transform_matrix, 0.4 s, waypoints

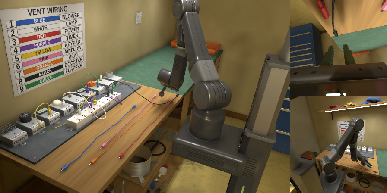R 339 -393 77, -3 -79 -61, 99 -11 9, 23. Base. Camera -54 988 695, 35 -83 -43, -90 -42 7
matrix: 0.140 0.990 -0.031 0.339 0.603 -0.110 -0.790 -0.393 -0.786 0.092 -0.612 0.077; gripper: 0.023
base: 0.000 0.000 0.000

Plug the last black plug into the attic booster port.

matrix: 0.014 1.000 -0.012 0.331 0.572 -0.018 -0.820 -0.403 -0.820 0.005 -0.573 0.059
